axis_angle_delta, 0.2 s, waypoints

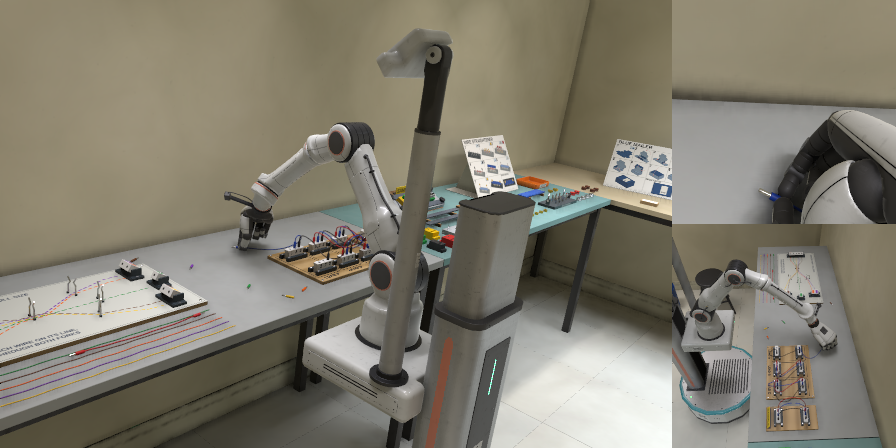R 773 -121 -2, 11 13 -99, 76 -65 0, 0, tips 24 54 154, 26 76 157, 9 62 100, -15 58 88, -31 56 80. Base. Camera -766 1263 785, 61 -73 -31, -74 -66 12

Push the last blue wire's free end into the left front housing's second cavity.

position: 0.0 0.0 1.4; thumb: 0.1 0.4 -0.2; index: 0.1 -0.4 -0.2; middle: 0.0 0.0 0.0; ring: 0.0 0.0 0.0; little: 0.0 0.0 0.0
